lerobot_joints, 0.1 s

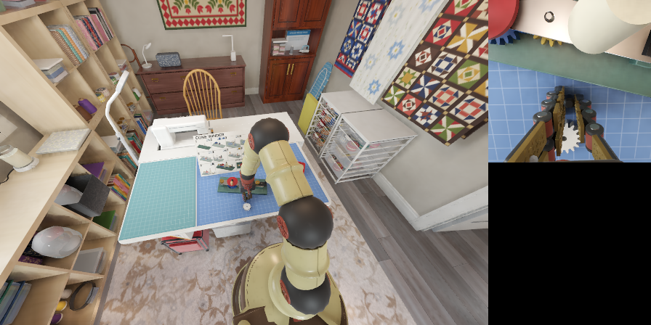R joints -1 29 37 97 1 17 5, 531 14 24, 0 0 -100, -7 -100 0, 13. Torso joints 255. Camera 53 171 988, 61 -18 -77, -28 -96 0
{"j1.pos": -1.4, "j2.pos": 28.6, "j3.pos": 36.6, "j4.pos": 96.7, "j5.pos": 0.6, "j6.pos": 17.5, "j7.pos": 4.6, "grip.pos": 10, "t1.pos": 255.0}

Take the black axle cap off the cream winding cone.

{"j1.pos": -1.4, "j2.pos": 28.6, "j3.pos": 36.5, "j4.pos": 96.8, "j5.pos": 0.4, "j6.pos": 17.6, "j7.pos": 4.8, "grip.pos": 25, "t1.pos": 255.0}
